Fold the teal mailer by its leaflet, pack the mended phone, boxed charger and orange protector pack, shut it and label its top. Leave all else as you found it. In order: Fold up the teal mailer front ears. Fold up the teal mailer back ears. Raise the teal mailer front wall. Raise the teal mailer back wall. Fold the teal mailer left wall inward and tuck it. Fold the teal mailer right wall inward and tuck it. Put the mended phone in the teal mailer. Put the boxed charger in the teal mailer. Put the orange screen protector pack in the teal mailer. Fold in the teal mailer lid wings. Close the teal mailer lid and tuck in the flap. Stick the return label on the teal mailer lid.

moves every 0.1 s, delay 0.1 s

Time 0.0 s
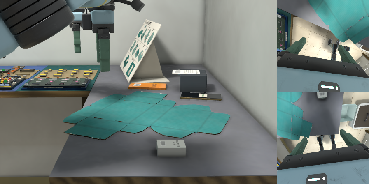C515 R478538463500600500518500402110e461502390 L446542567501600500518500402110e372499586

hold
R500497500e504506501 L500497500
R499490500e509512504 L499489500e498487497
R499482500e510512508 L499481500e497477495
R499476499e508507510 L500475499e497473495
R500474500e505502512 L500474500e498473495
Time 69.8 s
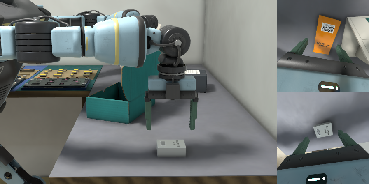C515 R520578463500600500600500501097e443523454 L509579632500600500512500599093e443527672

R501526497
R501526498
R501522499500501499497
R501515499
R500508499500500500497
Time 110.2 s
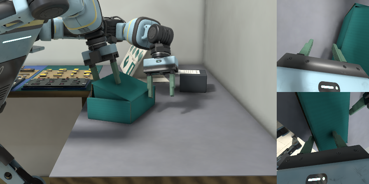C515 R474571547523597492591476466070e443496480 L520577542501589454405516528063e472531627

R498511500504500511500e504513496 L511475518500499498497e498485509
R500513500 L516479520502497493500
R501513500 L522484522503495488496
R501512500 L526491520504493485500
R501510499 L527496518505493482496
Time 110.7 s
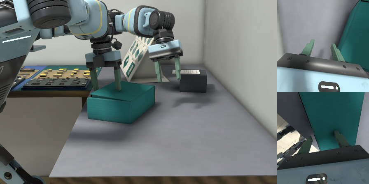C515 R472576548510599496593489465074e445503478 L530565554518589458407529522056e470524634

L527500516505492481500
R501501499500500501500 L527500516504492481496
R501491499 L526499516504492481500
R502480498501500500491 L526499516505492481496e497497507
R509474487502501500500 L525499516505492481500e499497503
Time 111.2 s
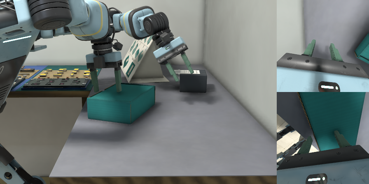C515 R473575547510599496593490465075e445503477 L543565562550581469418556514044e469523639

R518474474502503500479 L525498516505492481496
R526480464504505500500 L526497516505492481500
R529488458505505501487e493500467 L526498517504492481496
R531491455505505501500 L525497517504492481500
R531490456504505500487 L523497517505492482496
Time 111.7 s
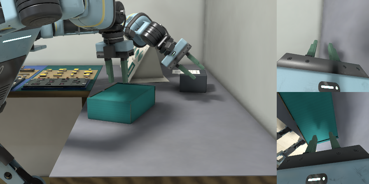C515 R485564530509600502591493458040e442500464 L556564571578560486440580510036e468524640

R530491456504505500500 L522497515505493483500
R530491456504506500488 L520498514504494484500
R531491456504506500500e494505483 L515498511503495487500
R530490457505505500492e495505486 L511498509502496490500
R528491460504505500500e497503492 L507498505502497493500
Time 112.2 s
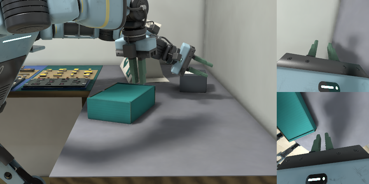C515 R502559507509599510586497449008e439504451 L567563579593537499463592511032e469530638

R525492464503505500495 L505500503501498496497
R518494474503503499500
R511497483 L501499501
R505498493500501500500
R502499499
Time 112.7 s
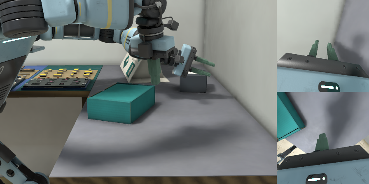C515 R512556492510598515583500444000e438506448 L568563580595532502468594511029e469532637

hold
hold
B499500501
B491498509
B478493524
L497498501 B464488540
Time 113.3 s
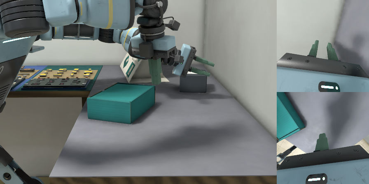C515 R512556494509599514583500444000e438506450 L567563582594533503467594511029e467531638

B453485551
B448484555
B451484553
B460487544
B473491530
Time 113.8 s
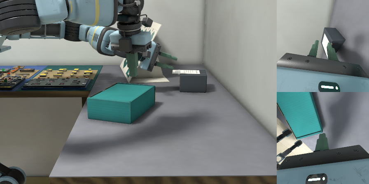C515 R494555518507599515592500460000e430506462 L532562615593532519466594505029e425532652

B488496514
hold
hold
R501501500
hold
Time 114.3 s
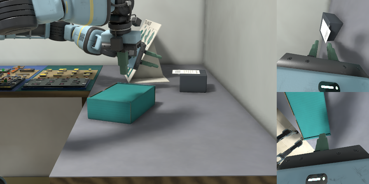C515 R489556525506599516594500465000e427506465 L522563624591533525466594503029e411532655

hold
hold
hold
L505506502
L511513503
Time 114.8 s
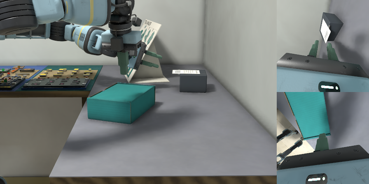C515 R488556525506599516594500465000e427506465 L522563624591532525466594503029e411532655

L515519504
L517521505
L518518505
L518514505
L518508505
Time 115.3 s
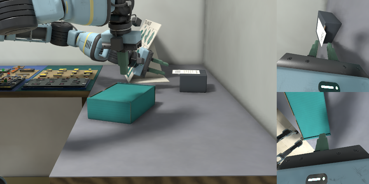C515 R488556525506599516594500465000e427506465 L530571626591532525466594503029e415537649

L517505504
L515502503
L512500503500500500493
L507499502
L502498500500500500477
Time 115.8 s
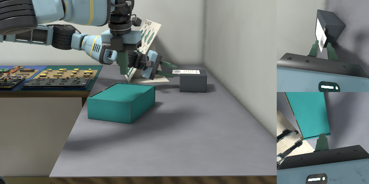C515 R488556525506599516594500465000e427506465 L539574628591532525466594503022e419539640

L500497501
L500497501
L499505501
L499504501
hold
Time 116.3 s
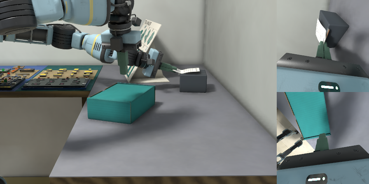C515 R488556525506599516594500465000e427506465 L539571628592531524467594503000e419538641

hold
L497493500
L494482499e498485509
L489471491500501501500e496479513
L482469482e495482514
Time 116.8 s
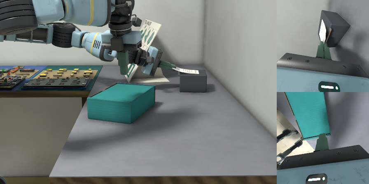C515 R489556525506599516594500465000e427506465 L538567628592532525466594503000e418533644

L475476470500503500500e495486513
L471487462500504500500
L469493458500504500500
L469494456500504500500
L469495455500504500500
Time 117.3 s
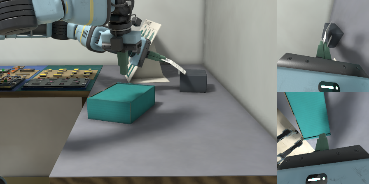C515 R488556525506599516594500465000e427506465 L525558612592533520466594505000e415529649

L469496456500504500500e504496493
L468497456500504500500e505496491
L468497456500504499500e505498490
L468499456500504500500e507501486
L469499457500504500500e508501483
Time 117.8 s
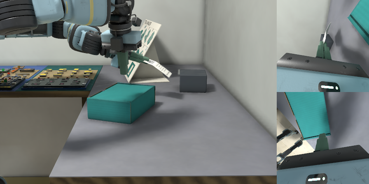C515 R488556525506599516594500465000e427506465 L508556587594532513467594508000e417528645

L469501456499504500500e509502480
L469501457499504500500e509502478
L468502457500504500500e509503475
L469502457500504500500e509503472
L471503460500504500500e508503472
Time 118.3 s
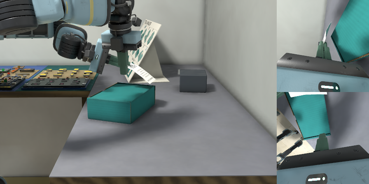C515 R488555525506599516594500465000e427506465 L491556564595532506467594510000e422529634

L475503465500503500500e506504475
L482501475500502500500e504503481
L488501484500502500500e503500486
L494501492e501501495
Le500501499
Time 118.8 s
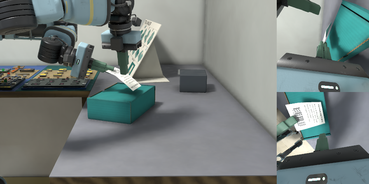C515 R488556525506599516594500465000e427506465 L479558547595532501468594512000e425530623

hold
hold
hold
R502505506 L500508501
R504511514 L498516501
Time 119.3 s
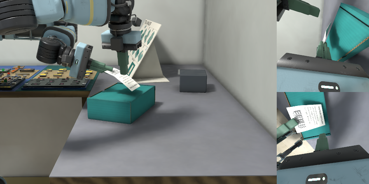C515 R488556525506599516594500465000e427506465 L479557547595532500468594512000e425531622

R507520523 L496520502
R510524528 L494519502
R510526529500501500500 L494518502
R508525526 L496514502e500504500
R505522517 L498508501e500501500
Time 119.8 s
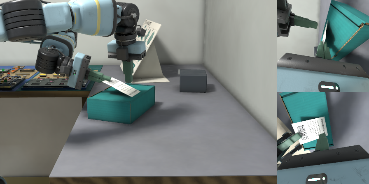C515 R492566537506599516594500465000e430512478 L477567548595532500468594513000e424536622

R502519508
R501514503
R500512501
R500506500
hold
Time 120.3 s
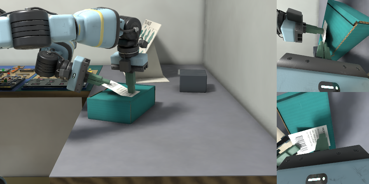C515 R493575542506599516593500464000e431518483 L476569548595532500468594513000e424537622

hold
R500503499
hold
R500504499
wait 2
L500500500500500500513
L500501500
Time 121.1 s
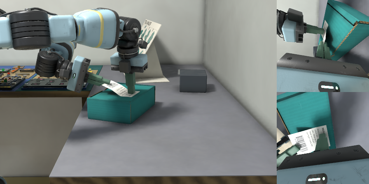C515 R493575542506598516593500464000e431518483 L476569548595532500468594513000e424537622

L496501502
L491500504
L483498507
L477496509499500500508
L473492511
